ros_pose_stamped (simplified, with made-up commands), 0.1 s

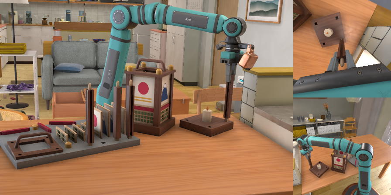R 605 369 231, 0 0 -100, -30 95 0, 22. Camera 1846 -696 519, -86 45 -24, 46 89 3
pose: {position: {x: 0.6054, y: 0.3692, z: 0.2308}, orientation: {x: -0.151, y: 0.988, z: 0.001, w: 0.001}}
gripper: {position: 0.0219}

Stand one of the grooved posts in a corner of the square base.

pose: {position: {x: 0.6048, y: 0.3686, z: 0.2212}, orientation: {x: -0.151, y: 0.988, z: 0.000, w: 0.001}}
gripper: {position: 0.0005}
